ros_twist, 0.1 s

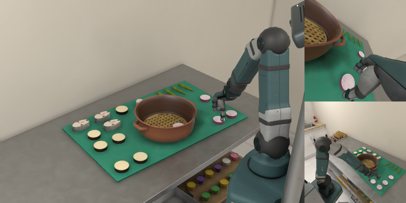R 367 -306 55, 0 1 -100, 68 -74 0, 67, tips 15 6 125, 21 87 125, 4 87 125. Base. Camera -178 1218 1080, 43 -74 -52, -86 -50 0

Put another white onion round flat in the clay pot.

twist: {linear: {x: -0.006, y: -0.005, z: -0.015}, angular: {x: 0.00, y: 0.00, z: 0.00}}
gripper: {position: 0.067}
thumb: {thumb_x: 0.000, thumb_y: 0.000, thumb_z: 0.000}
index: {index_x: 0.000, index_y: 0.000, index_z: 0.000}
middle: {middle_x: 0.000, middle_y: 0.000, middle_z: 0.000}
cmd_vel: {linear: {x: 0.000, y: 0.000}, angular: {z: 0.00}}
